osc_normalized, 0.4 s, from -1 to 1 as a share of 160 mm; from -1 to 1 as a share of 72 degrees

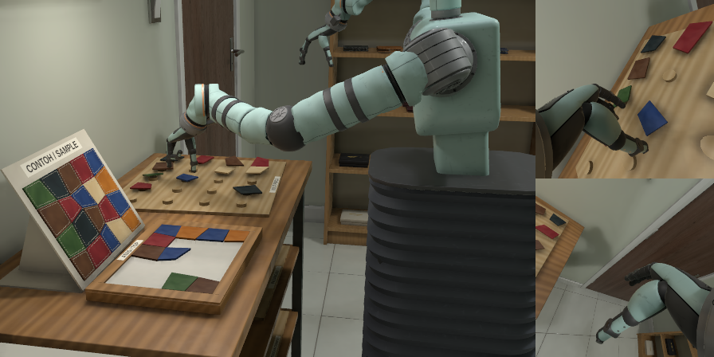R 361 -378 274, 0 0 -100, 91 -42 0, 81, tips 13 -10 103, 18 89 104, 3 90 105. L 647 8 56, 0 0 -100, -94 33 0, 43, tips 12 -1 105, 13 -77 105, 6 -36 62. Base. Camera 146 1393 486, 19 -93 -30, -98 -20 0

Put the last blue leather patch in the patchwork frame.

[0.000, 0.000, 0.000, 0.000, 0.000, 0.000, -1.00, 0.000, 0.000, 0.000, 0.000, 0.000, 0.000, 0.000, 0.000, 0.000, 0.005, -0.006, -0.023, 0.000, 0.000, 0.000, -0.06, 0.000, 0.000, 0.000, 0.000, 0.000, 0.000, 0.000, 0.000, 0.000, 0.000, 0.000, 0.000]
